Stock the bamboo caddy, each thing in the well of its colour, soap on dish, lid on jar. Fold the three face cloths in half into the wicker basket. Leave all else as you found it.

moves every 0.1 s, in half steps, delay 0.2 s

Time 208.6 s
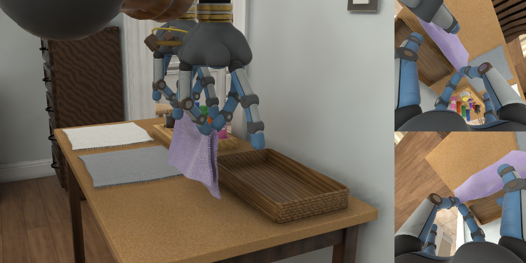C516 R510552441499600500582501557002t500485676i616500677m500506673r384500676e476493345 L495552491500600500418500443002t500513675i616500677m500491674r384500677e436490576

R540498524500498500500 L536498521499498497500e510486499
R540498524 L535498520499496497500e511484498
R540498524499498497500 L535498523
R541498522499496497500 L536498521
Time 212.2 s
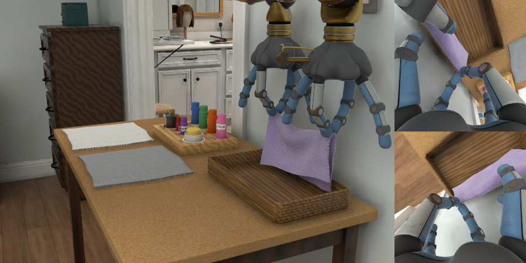C516 R571563471500600500577500564002t500485676i616500677m500506673r384500676e506482389 L550563519500600500423500436002t500513675i616500677m500491674r384500677e453477557

hold
hold
hold
hold
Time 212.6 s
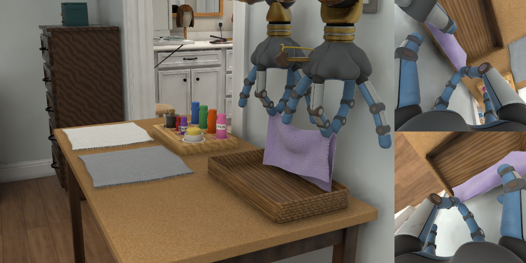C516 R571563471500600500577500564002t500485676i616500677m500506673r384500676e506482389 L551563519500600500423500436002t500513675i616500677m500491674r384500677e453477557

hold
hold
hold
hold
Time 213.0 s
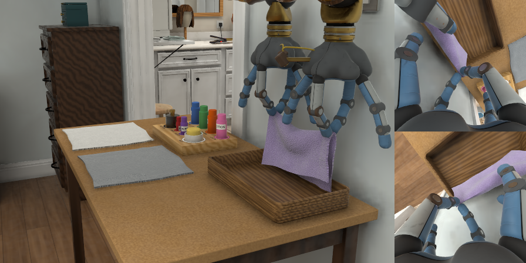C516 R571563471500600500577500564002t500485676i616500677m500506673r384500676e506482389 L551563519500600500423500436002t500513675i616500677m500491674r384500677e453477557

R497498501
R497500501 L497500501
R497502501500498500500 L499504502500498500500
R496504499 L501508503
R496508499 L499510502
R497510501500498500500 L496512502500498500500
